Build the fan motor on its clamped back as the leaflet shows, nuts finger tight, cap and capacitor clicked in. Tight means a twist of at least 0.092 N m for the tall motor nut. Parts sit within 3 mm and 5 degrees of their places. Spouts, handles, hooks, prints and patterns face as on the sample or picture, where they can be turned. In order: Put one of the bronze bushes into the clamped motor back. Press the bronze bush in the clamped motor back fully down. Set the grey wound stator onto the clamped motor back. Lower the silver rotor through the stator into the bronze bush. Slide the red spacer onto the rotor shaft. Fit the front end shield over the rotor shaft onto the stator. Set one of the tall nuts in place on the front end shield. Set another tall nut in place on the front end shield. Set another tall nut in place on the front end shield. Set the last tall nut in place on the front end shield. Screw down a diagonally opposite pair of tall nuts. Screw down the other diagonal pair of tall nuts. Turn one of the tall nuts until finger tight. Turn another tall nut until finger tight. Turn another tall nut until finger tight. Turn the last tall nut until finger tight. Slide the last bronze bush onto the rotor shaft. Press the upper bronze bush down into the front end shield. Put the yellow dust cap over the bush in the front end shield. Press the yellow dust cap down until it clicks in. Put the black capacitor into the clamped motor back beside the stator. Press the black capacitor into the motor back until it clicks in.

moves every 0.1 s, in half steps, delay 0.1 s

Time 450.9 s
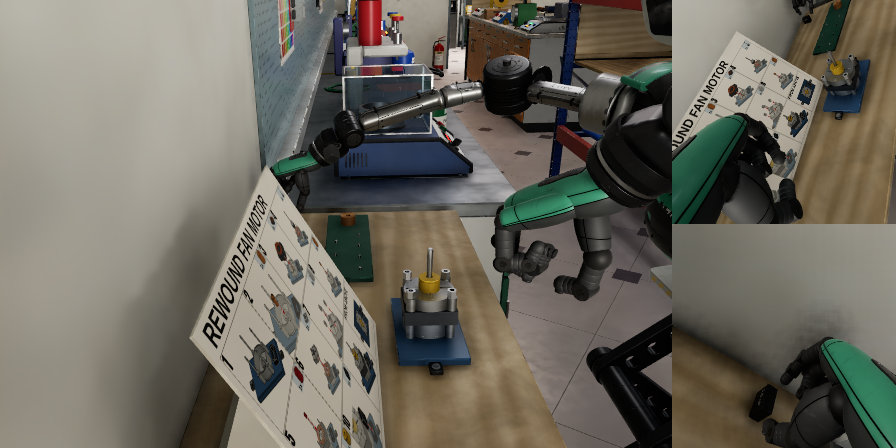C522 R470611542478598502403478510026t515518624i515575625m506544574r490540566l479539560e586550548 L547567369499600501569501428008t518470606i518436608m506457574r490460566l479461559e627554310

R487520496
R487526496
R494524497
R498514498
R500504498
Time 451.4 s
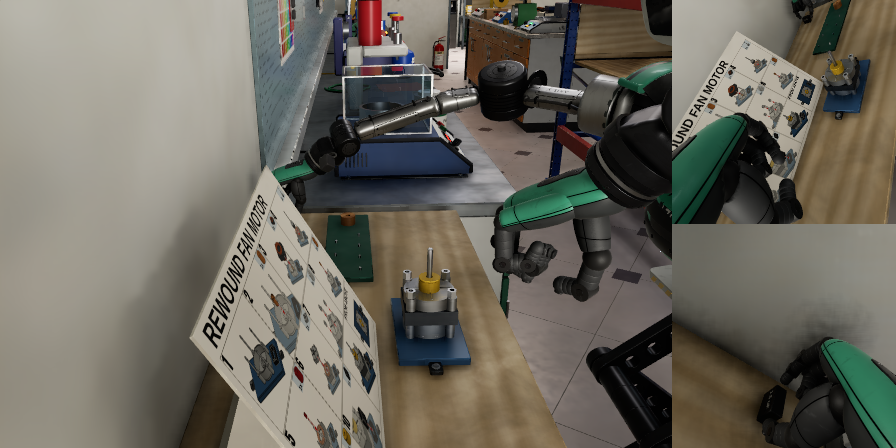C522 R468616541478598502403478510026t515518624i515575625m506544574r490540566l479539560e584553545 L547567369499600501569501428008t518470606i518436608m506457574r490460566l479461559e627554310

hold
hold
R502500502t500506500i500495500
hold
Ri500495500
Rt500499500i500499500
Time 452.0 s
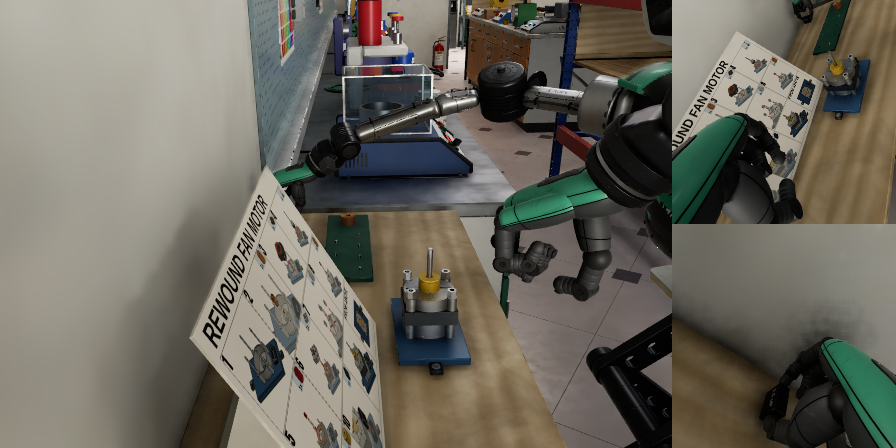C522 R468617541478598502403478510021t515522624i515572626m506544574r490540566l479539560e583553545 L547567369499600501569501428008t518470606i518436608m506457574r490460566l479461559e627554310

R500498500t501505499i501493499m500500499r500500499l500500499
Rt501512497i502487497m500500497r500500497l501500497
Rt501518496i502483496
R500496500m500500497r500500497
R502488500t501517496m500500497r500500497l501500497
R502478500i502484496m500500497
